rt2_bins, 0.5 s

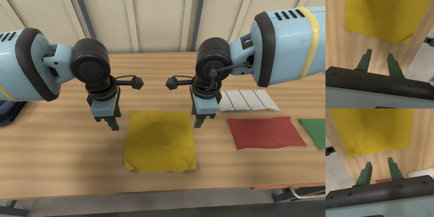R 453 -124 943, 1 -1 -100, 100 0 1, 40. L 455 128 945, 0 0 -100, -100 0 0, 40. Base. Head -3 50. Camera 182 -4 1325, 64 -3 -77, -5 -100 0

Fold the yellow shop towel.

0 125 131 109 126 128 125 162 130 119 108 128 126 125 162 128 128 128 128 128
